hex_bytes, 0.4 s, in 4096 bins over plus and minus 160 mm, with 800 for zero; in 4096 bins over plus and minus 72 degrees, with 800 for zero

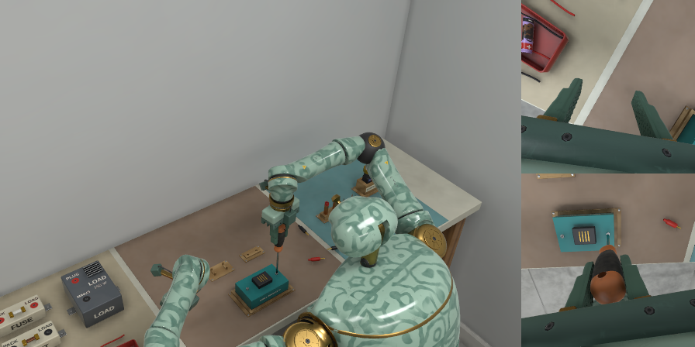R 82 1159 1199, 0 100 0, 69 0 73, 33. L -201 1242 994, -27 94 21, 60 -1 80, 66. Base. Camera 1373, 1 61 79, 100 -2 0

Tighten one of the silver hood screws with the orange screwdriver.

8038028298008007FDFFF800800800800800800661800800800
